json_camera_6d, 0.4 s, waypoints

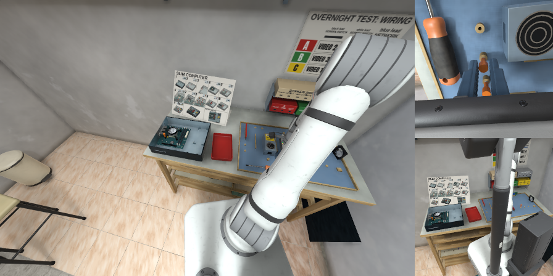R 385 99 742, 0 65 76, 21 -74 64, 15. Base. Camera 1536, 0 -65 -76
{"arm": {"position": [0.385, 0.099, 0.742], "rotation": [-0.978, -0.161, 0.136, 0.210, -0.742, 0.636], "gripper": 0.015}, "base": [0.000, 0.000, 0.000]}

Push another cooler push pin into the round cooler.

{"arm": {"position": [0.385, 0.098, 0.740], "rotation": [-0.975, -0.167, 0.144, 0.220, -0.742, 0.633], "gripper": 0.000}, "base": [0.001, 0.000, 0.000]}
